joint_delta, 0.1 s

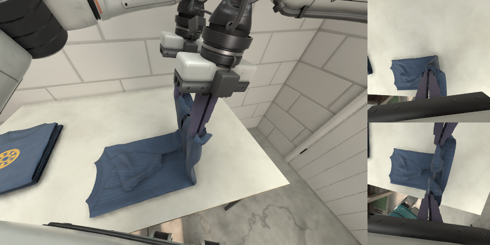R joints 118 19 -90 101 -58 85 57, 354 10 271, -6 15 -99, 43 -89 -17, 4. L joints 116 8 -102 61 113 -105 -103, 512 81 270, -6 16 -99, 42 -89 -17, 4. Torso joints 333. Base. Head 8 46. Camera 150 12 503, 69 10 -72, 14 -99 0

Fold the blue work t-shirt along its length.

R523427501466508510536496 L521586502603515528519501 B500500500 E500500
